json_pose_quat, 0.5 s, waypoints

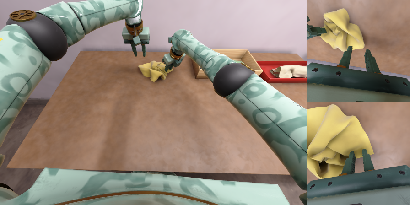R 709 -52 24, 25 18 -95, 58 -82 -1, 20. L 682 106 137, 16 -3 -99, 1 100 -3, 33. Base. Camera 170 4 479, 54 3 -84, 6 -100 0
{"right": {"position": [0.709, -0.052, 0.024], "rotation": [0.051, -0.941, -0.299, -0.149], "gripper": 0.020}, "left": {"position": [0.682, 0.106, 0.137], "rotation": [0.080, 0.003, 0.997, -0.016], "gripper": 0.033}, "base": [0.000, 0.000, 0.000]}

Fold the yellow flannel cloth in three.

{"right": {"position": [0.716, -0.060, 0.021], "rotation": [0.065, -0.942, -0.289, -0.156], "gripper": 0.031}, "left": {"position": [0.682, 0.106, 0.136]}}
